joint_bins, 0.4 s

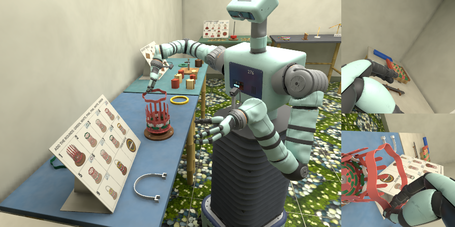R joints -20 92 34 130 107 -60 -10, 400 -352 226, 33 -23 -91, 55 83 -1, 13, tips 18 34 104, 18 45 104, 3 73 105. L joints 22 18 -5 142 18 -86 130, 503 199 295, 81 -57 -15, -58 -81 -3, 81, tips 13 10 103, 18 -89 104, 3 -89 105. Torso joints 234. Base. Camera 841 657 641, -43 -78 -46, -86 50 -5

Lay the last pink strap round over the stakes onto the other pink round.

133 137 112 132 115 145 133 0 128 128 128 128 128 128 128 128 128 128 128 128 128 128 128 128 255 128 128 128 128 128 128 128 128 128 128 128 128 128
